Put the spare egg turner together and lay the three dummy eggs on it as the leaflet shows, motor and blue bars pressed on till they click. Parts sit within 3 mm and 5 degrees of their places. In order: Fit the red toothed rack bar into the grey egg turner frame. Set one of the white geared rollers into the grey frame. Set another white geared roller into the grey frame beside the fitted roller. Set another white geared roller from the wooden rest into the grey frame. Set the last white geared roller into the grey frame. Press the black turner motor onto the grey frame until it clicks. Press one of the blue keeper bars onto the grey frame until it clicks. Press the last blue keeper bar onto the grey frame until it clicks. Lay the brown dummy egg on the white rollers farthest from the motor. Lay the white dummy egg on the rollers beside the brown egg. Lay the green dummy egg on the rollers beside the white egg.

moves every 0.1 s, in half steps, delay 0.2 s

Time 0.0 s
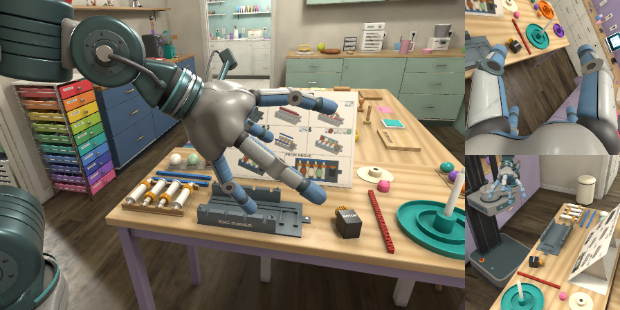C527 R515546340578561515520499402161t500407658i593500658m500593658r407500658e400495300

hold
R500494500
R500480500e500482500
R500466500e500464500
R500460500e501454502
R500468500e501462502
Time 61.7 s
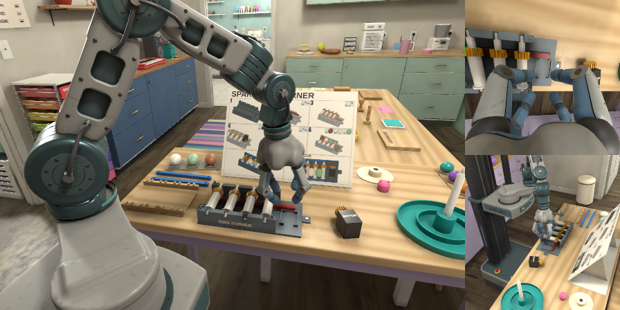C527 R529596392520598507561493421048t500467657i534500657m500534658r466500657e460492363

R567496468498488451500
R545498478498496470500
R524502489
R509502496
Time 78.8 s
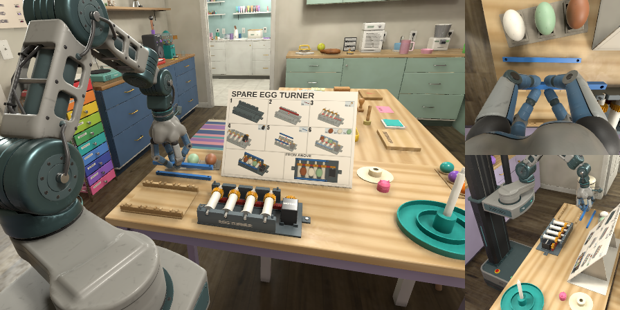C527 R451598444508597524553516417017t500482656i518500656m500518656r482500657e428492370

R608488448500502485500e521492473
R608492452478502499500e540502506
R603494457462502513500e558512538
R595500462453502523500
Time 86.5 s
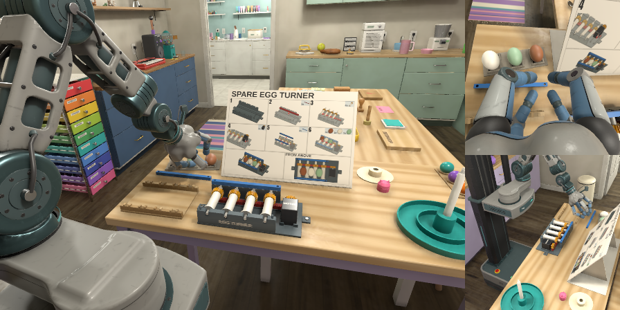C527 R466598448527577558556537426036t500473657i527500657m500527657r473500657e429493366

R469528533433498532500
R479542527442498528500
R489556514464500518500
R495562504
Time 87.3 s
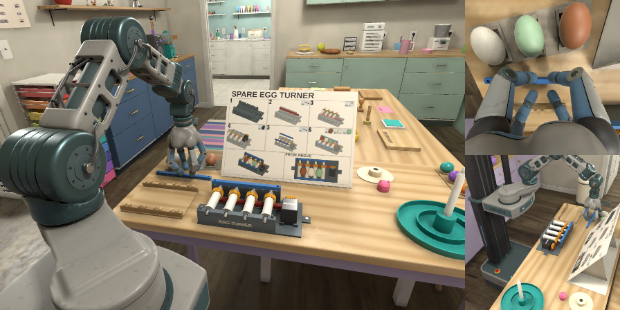C527 R456614455500600499551499414036t500473657i527500657m500527657r473500657e439509398

hold
hold
R500500500
Ri501500500
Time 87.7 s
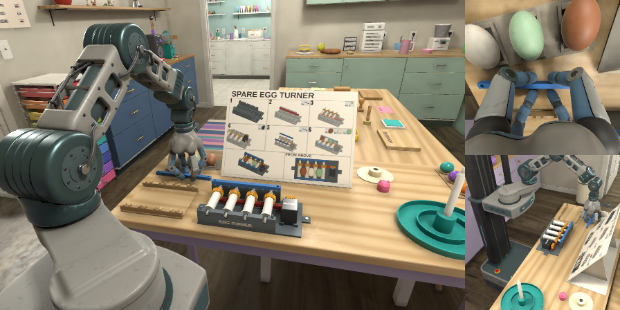C527 R456617455500600500551500414036t500473657i527500657m500527657r473500657e439511398

hold
Rt500504500i495500500m500495500r504500500
Ri495500500
Rt500505500i495500500m500495500r505500500
Rt500505500i495500500m500495500r505500500
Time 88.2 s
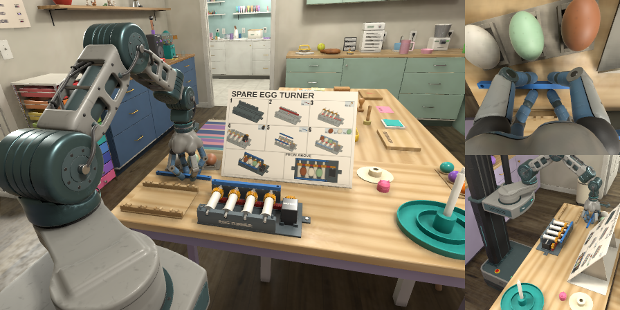C527 R456617455500600500551500414030t500476657i524500657m500524658r475500657e439511398

Rt500505500i495500500m500495500r505500500
Rt500505500i495500500m500495500r505500500
Rt500501499i498500499m500498499r501500499
Rt500506497i490500495m500489495r510500495
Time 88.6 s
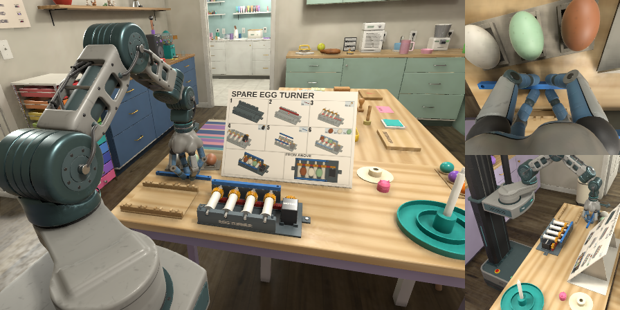C527 R456617455500600500551500414022t500480658i520500658m500521658r479500658e439511398

Rt500512493i481500489m500481489r519500489
Rt500515492i477500487m500476486r523500487
R500496500
R500492500
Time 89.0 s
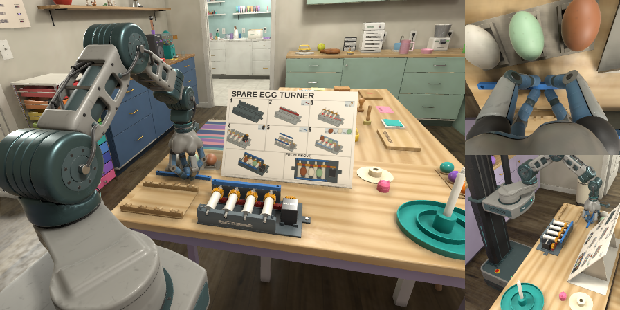C527 R456617455500600500551500414017t500482656i518500657m500518657r482500656e439511398

R500480500
R500462500
R508438492502500499500
R515418476505500498500
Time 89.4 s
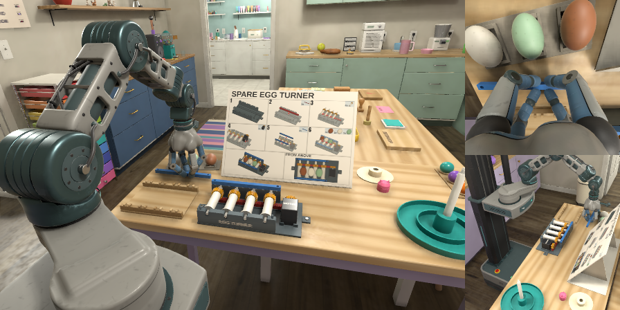C527 R456613456500600500551500414017t500482656i518500656m500518657r482500656e439509397

R528414455517500495500
R541426434529500487500
R550444419538500481500
R553460413540500476500
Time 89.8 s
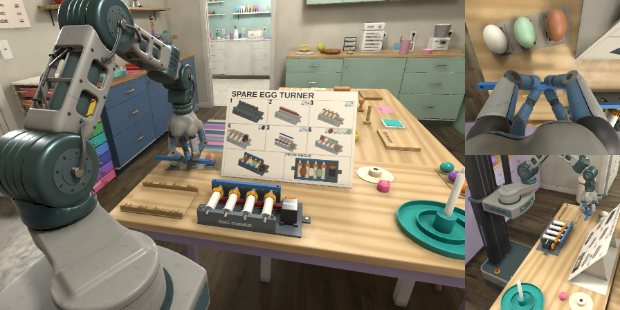C527 R460598449503599510551507414017t500482656i518500656m500518657r482500656e437500387

R556472410539500470500
R560482403535502465500
R565490399518504470500
R571494394493504484500
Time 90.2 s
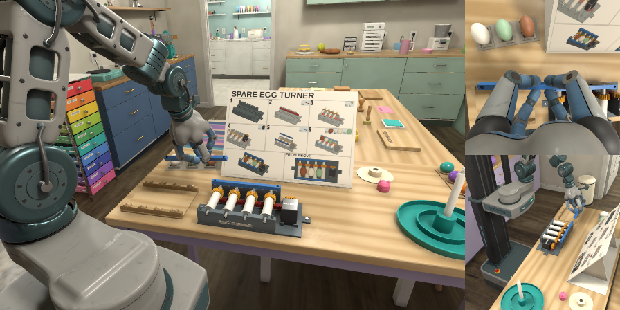C527 R474589429525588541554522419017t500482656i518500656m500518657r482500656e428486355

R577502396470504502500
R576510399454502520500
R572520407450502535500e572514545
R567528418452500545500e598524559
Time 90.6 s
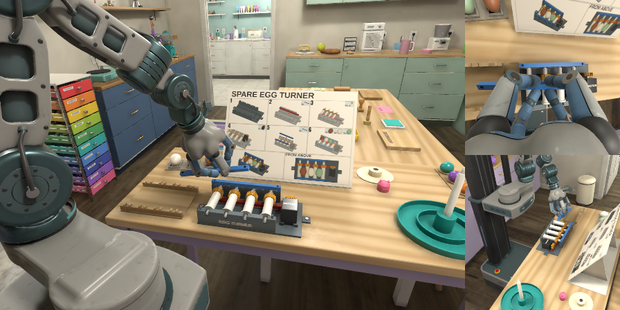C527 R488589409529591530554511416017t500482656i518500656m500518657r482500656e428484349

R553536433463500540500
R540544452478500525500
R522542471491502510500
R509528485497502503500
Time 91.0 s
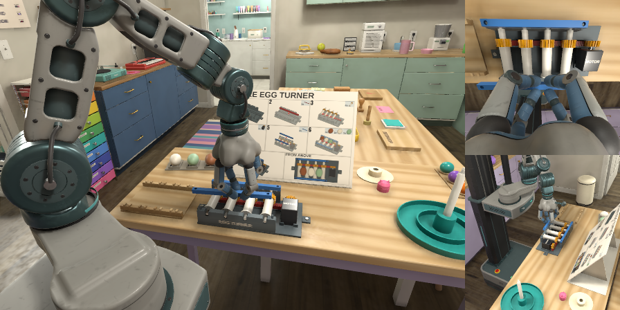C527 R500596392503600502552500415017t500482656i518500656m500518657r482500656e445488359

R503516497
R500506500500500500500
R500502500
hold
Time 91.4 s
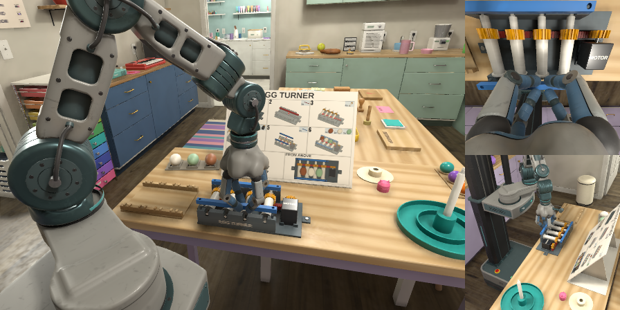C527 R501601389500600500552500415017t500482656i518500656m500518657r482500656e452490362

hold
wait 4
R500506500
R498512501
R498512501
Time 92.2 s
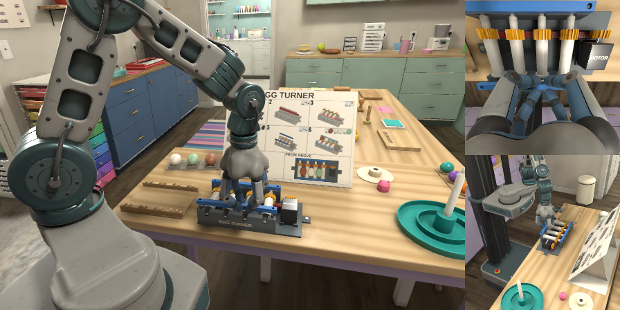C527 R501601389500600500552500415017t500482656i518500656m500518657r482500656e452490362

R500510500
R500508500
R500508500
R500506500
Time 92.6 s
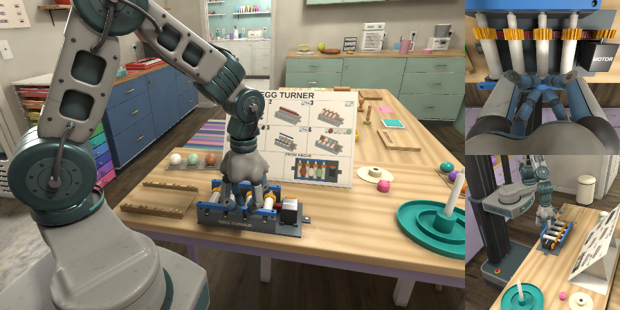C527 R501604389500600500552500415017t500482656i518500656m500518657r482500656e454491363

R500506500
hold
hold
hold
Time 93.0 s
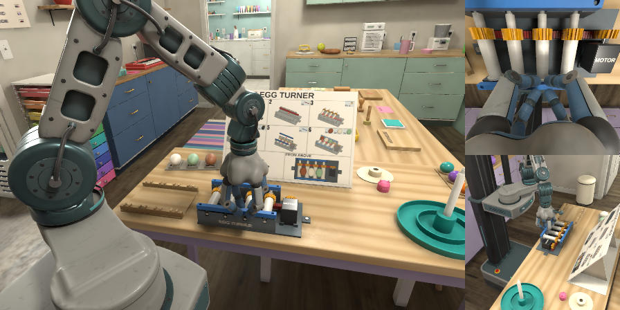C527 R501605389500600500552500415017t500482656i518500656m500518657r482500656e454491363

R500508500t500519489i469500480m500469479r530500481
R500516500t500521488i467500477m500466476r533500478
R500518500t500521488
R500524500i467500477
R500524500t500521487r533500477
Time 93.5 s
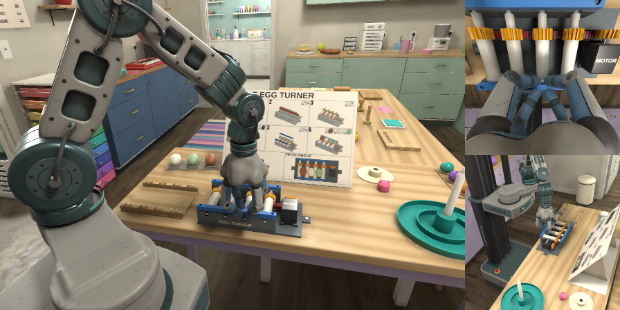C527 R501606389500600500552500415015t500483656i517500656m500517656r483500656e455492363

R500522500
R500512500
R500500500
R500494500
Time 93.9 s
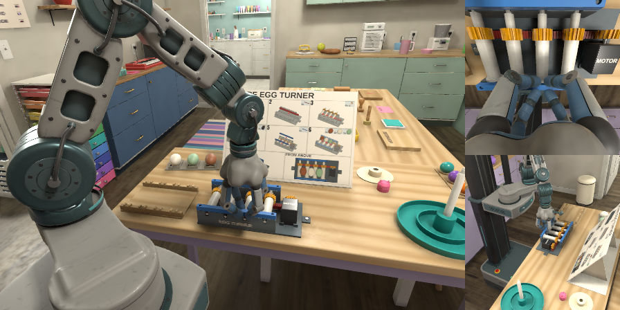C527 R501606389500600501552500415015t500483655i517500656m500517656r483500656e455492363

R500490500
hold
hold
Rt500516491i474500484m500474484r526500484
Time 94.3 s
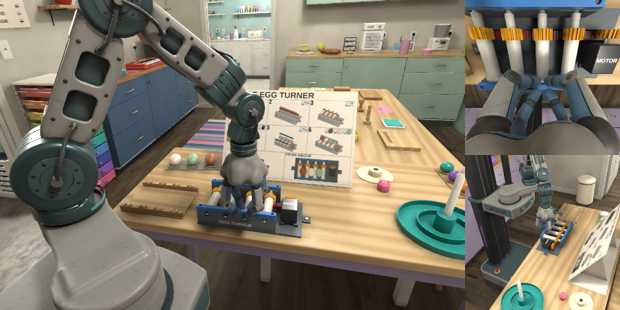C527 R501606389500600500552500415015t500483655i517500656m500517656r483500656e455492363

Rt500506497i491500495m500491495r509500495
Rt500499500i501500500m500501500r499500500
Rt500497500i503500500m500503500r497500500
Rt500496500i504500500m500504500r496500500
R500496500t500493501i507500500m500506500r494500500
Ri507500500m500506500r494500500
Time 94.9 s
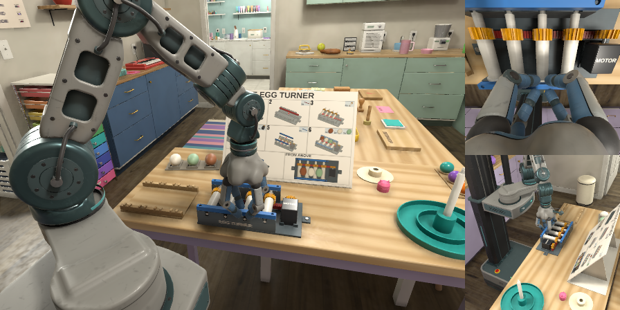C527 R501605389500600500552500415021t500480656i520500657m500520657r480500657e454491363

Rt500496501i505500501r496500501
R499500498m500502501
R499494498
R500484500t500499500
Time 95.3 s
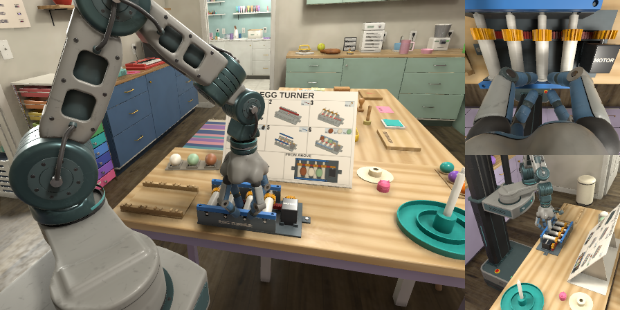C527 R501605389500600500552500415034t500474657i527500657m500526657r474500657e454491363

R499464503
R496448511503500497500
R481448537512500484500
R465458568521498469500
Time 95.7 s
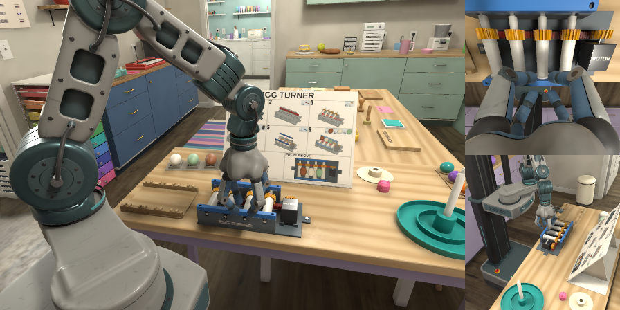C527 R501601389500600500552500415036t500473657i528500658m500527658r473500657e452490362

R454472588531496456500
R452484594536494449500
R451492596537492446500
R451496596534492443500
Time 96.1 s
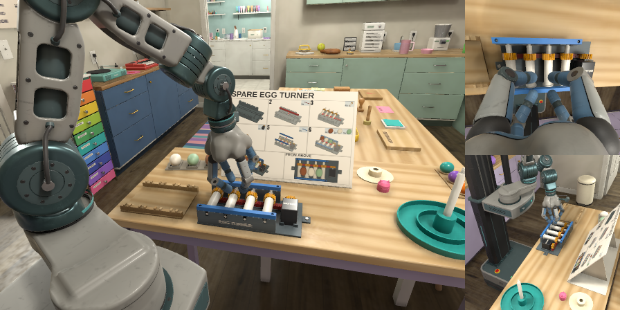C527 R496592402520597514553501415036t500473657i528500658m500527658r473500657e437486356

R451502596529492441500
R451504598524492441500r499500500e449552568
R448506606517492449500e444572590
R446510609507496462500e443580598
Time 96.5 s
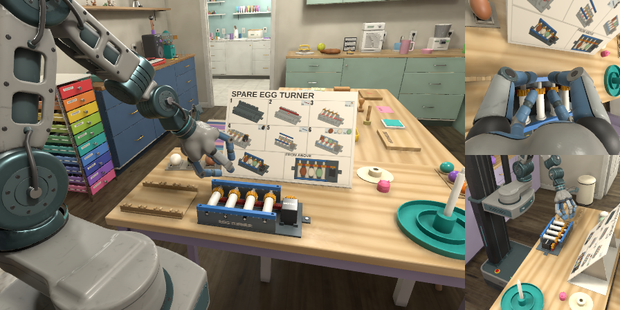C527 R487590423554576537558499419036t500473657i527500658m500527658r473500657e426488358

R448512610495500478500
R455514601485502496500
R468510575485502505500
R482506547490502507500
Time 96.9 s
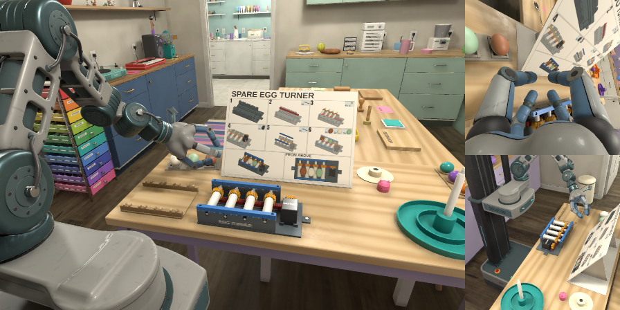C527 R476592446570557543559487420036t500473657i527500658m500527658r472500657e415502376

R491502524495500504500
hold
hold
hold
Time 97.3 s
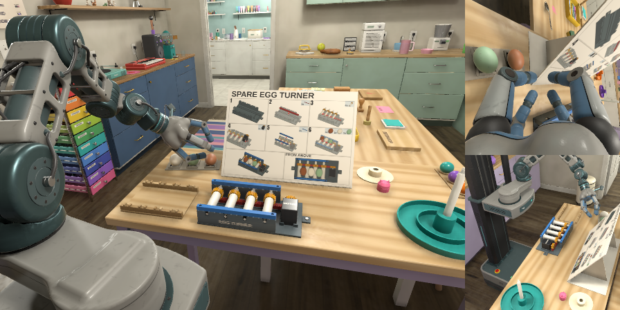C527 R471593457569562536558482421036t500473657i527500658m500527658r472500657e414506384

hold
hold
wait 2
R501502513493502505500t500489500i511500500m500511500r489500500
R501504528486502513500
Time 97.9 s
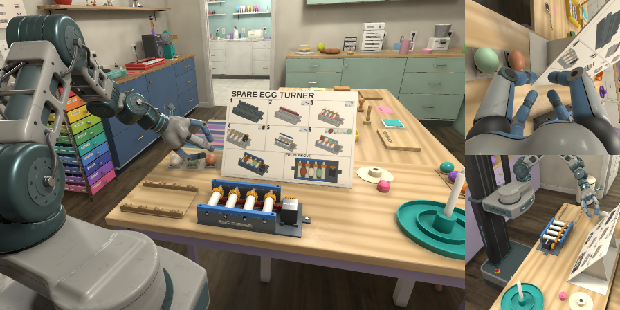C527 R471593457569563537558482421036t500473657i527500658m500527658r472500657e414506384

R502510549474504525500
R503516566463506534500
R504524573458508538500r499500500
R506532567456508539500
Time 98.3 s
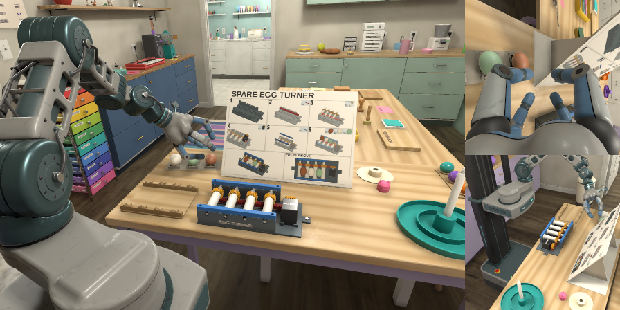C527 R471594462563572529559480421056t500462657i537500658m500537658r463500658e417507390

R503544547466506532500
R502556525481504521500
R500550509491502510500
R499538503
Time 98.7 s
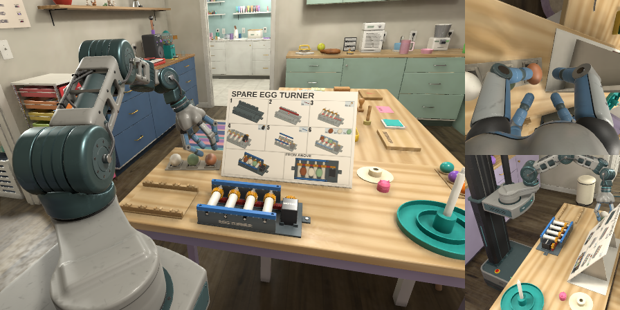C527 R471602475543590502560473425058t500462657i538500658m500538658r461500658e430520411

R501526502
R502514499
R500504500
hold
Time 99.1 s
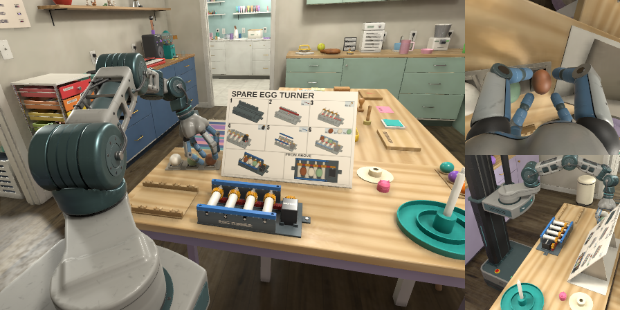C527 R471610476539592497561472426058t500462657i538500658m500538658r461500658e433527415

hold
R500500500
hold
Rt500510500i489500500m500488500r511500500
Rt500511500i488500500m500487500r512500500
Rt500511500i488500500r512500500
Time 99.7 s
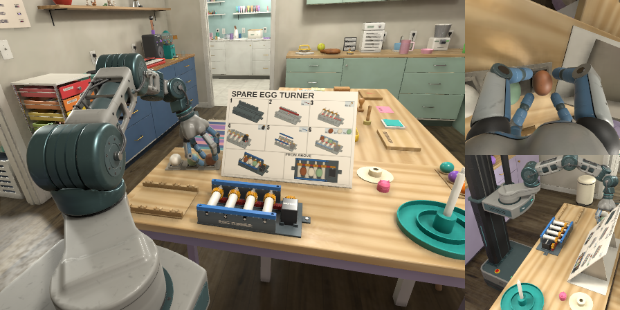C527 R471611476539592498561472426057t500462657i538500658m500538658r462500658e433527415

Rt500501499i496500498m500496498r504500498
Rt500504498i492500496m500491495r507500496
Rt500507496i488500494m500487493r511500494
R500498500t500507497m500488495
